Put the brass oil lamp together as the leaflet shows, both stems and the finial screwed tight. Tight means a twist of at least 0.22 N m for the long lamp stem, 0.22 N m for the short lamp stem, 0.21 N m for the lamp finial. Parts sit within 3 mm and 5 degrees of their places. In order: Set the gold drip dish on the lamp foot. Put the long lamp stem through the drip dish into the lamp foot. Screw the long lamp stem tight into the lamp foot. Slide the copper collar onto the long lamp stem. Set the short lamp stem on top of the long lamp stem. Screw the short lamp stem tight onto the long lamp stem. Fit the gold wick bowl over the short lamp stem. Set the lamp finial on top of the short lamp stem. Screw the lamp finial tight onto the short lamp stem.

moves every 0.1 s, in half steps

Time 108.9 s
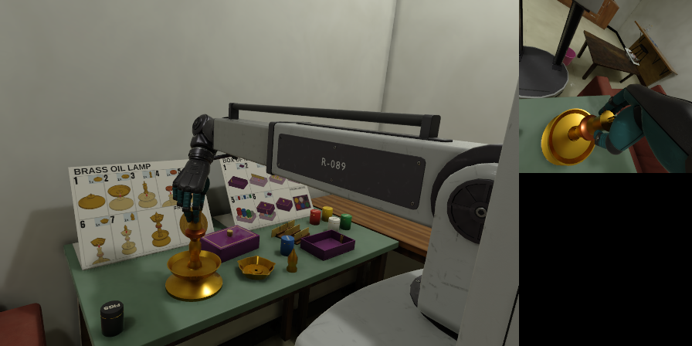C513 R464576441496600505486504401024t515527622i524567623m506567623r491532578l482532570e481523447

Rt500509500i500496500m500494500
R502500502500498500500t500501499i499496499m500499499
Rt501507497i498494499m500496498r500499497l501500499
Rt502512495i498491498m499493497r500499496l501499496
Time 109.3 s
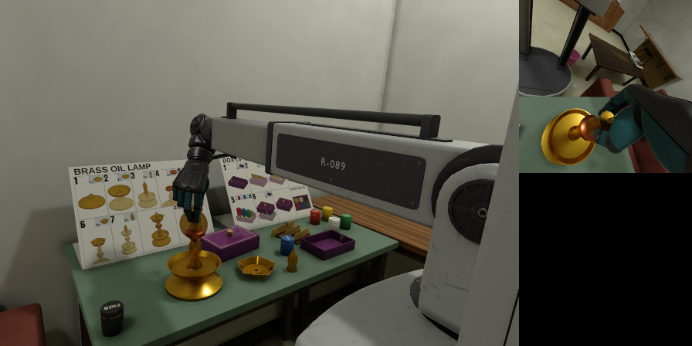C513 R464576441496600505488505401022t515528622i524566623m507565623r491531577l482532569e479523447

Rt502514495i499491498r500499496l502499496
Ri499491498r500499496l502499496
Rr500499496l501499496
Rr500499496l501499496
Rr500499496l501499496
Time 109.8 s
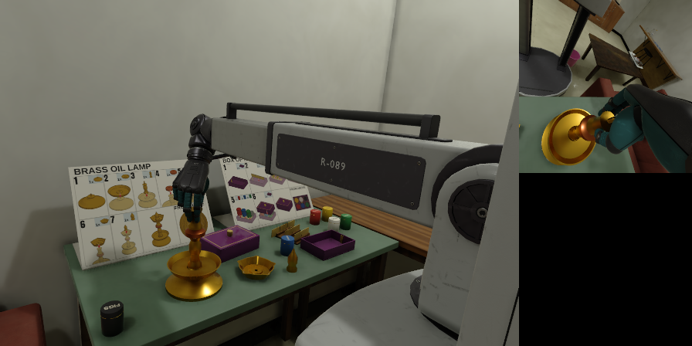C513 R464576441496600505488504401021t515529621i524565623m506565623r492530572l484530563e479523447

R500498504498504500500r500499496l501500497
R500498504494530498500r500499496
R500498504492558496500m500493497r500499496l500500498
R502500502494580500500
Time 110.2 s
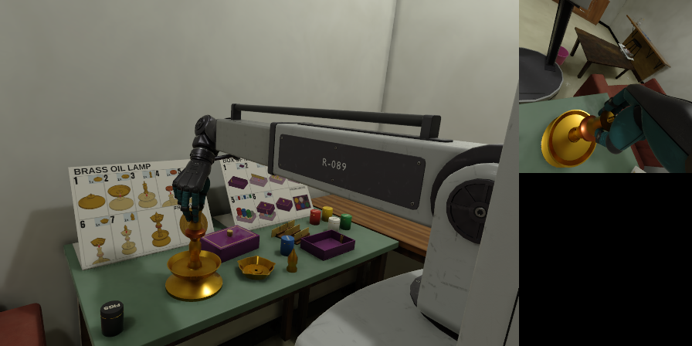C513 R464576441499600502468502405021t514529621i524565623m506565623r492529569l484530559e483524447

R502500502500594506500r500500496l500501499
R502498502500602508500
R500498502498604506500
R500500502494604500500r500500497l500500499
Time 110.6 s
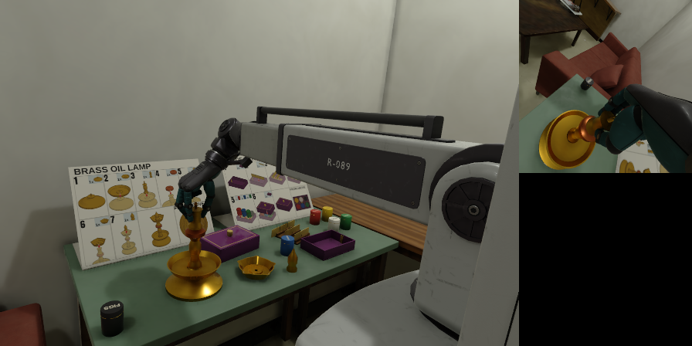C513 R464576441498600503414500449021t514529621i525565623m506565623r492529566l483531557e499525436

R500500502492604496500
R500500502494604498500
R500500502498602502500
R500500502500602502500
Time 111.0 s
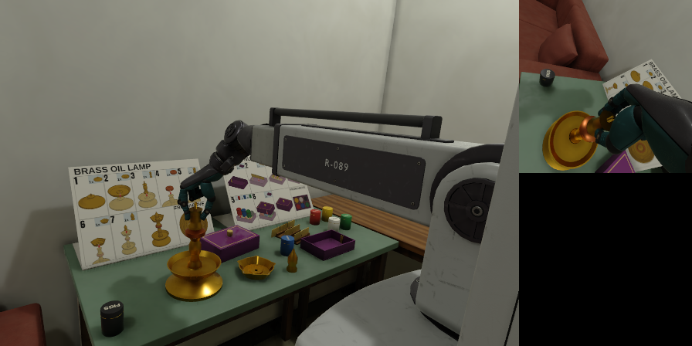C513 R464576441501600498403502523021t514529621i524565623m506564622r492528564l483531556e504524419

R500500502502602502500
R500500500502602500500
R500500500502602500500
R500500502502602500500
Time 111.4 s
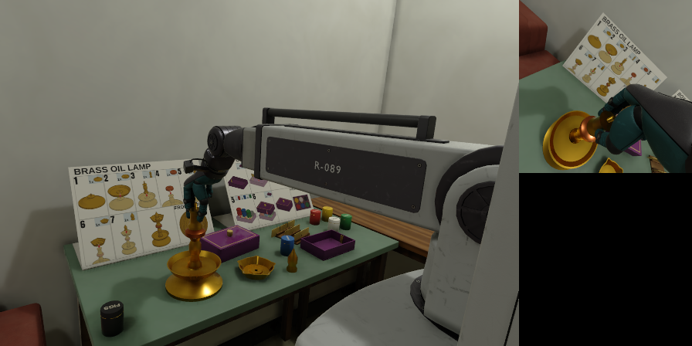C513 R464576441501600498445502583021t514529621i524565623m506564622r492528564l483531556e498524403

R500500502502602500500
R500500502502602500500
R500498502502602498500
R500498502502604498500i498491498m500495498
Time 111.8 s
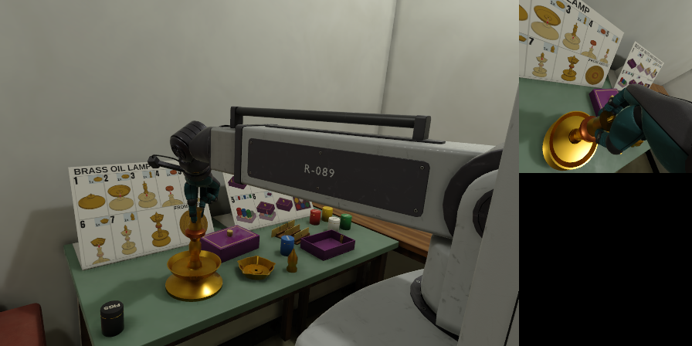C513 R464576442499600498516502599021t514529621i524565623m506564622r492528564l483531556e482524398

R500498504502604498500
R500498502502602498500
R500498502500602498500
R500498502500602502500
